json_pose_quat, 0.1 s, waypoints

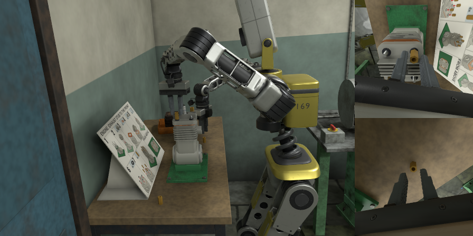R 297 -332 66, 0 0 -100, -50 -87 0, 24. L 386 -9 264, -1 0 -100, 97 -24 -1, 23. Base. Camera 234 1195 616, 12 -95 -30, -99 -10 -8
{"right": {"position": [0.297, -0.332, 0.066], "rotation": [0.001, 0.966, -0.260, -0.002], "gripper": 0.024}, "left": {"position": [0.386, -0.009, 0.264], "rotation": [0.002, -0.788, -0.616, 0.002], "gripper": 0.023}, "base": [0.000, 0.000, 0.000]}

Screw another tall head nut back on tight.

{"right": {"position": [0.297, -0.331, 0.065], "rotation": [-0.001, 0.965, -0.263, -0.002]}, "left": {"position": [0.387, -0.008, 0.265], "gripper": 0.006}, "base": [0.001, 0.000, 0.000]}
